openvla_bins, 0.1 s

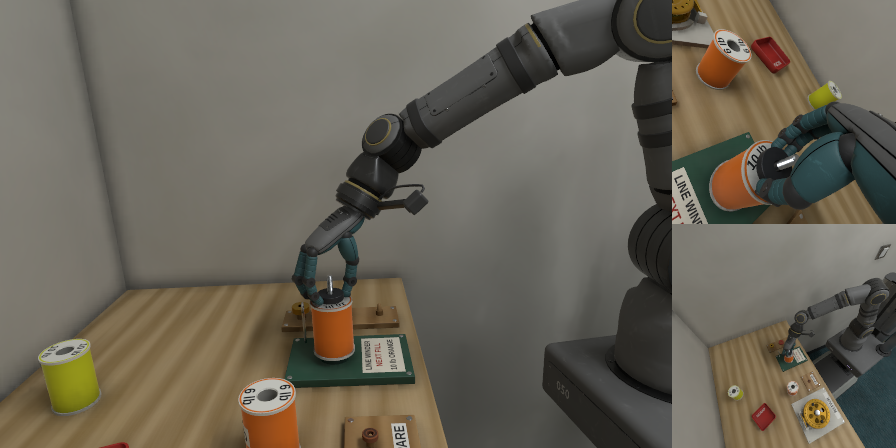R -7 93 626, 6 96 27, -93 15 -35, 29, tips 13 18 104, 20 59 105, 5 60 105. Base. Camera 366, -6 -96 -27

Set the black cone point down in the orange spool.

127 120 126 128 128 128 101 128 127 128 128 129 128 128 129 128 128 128 128
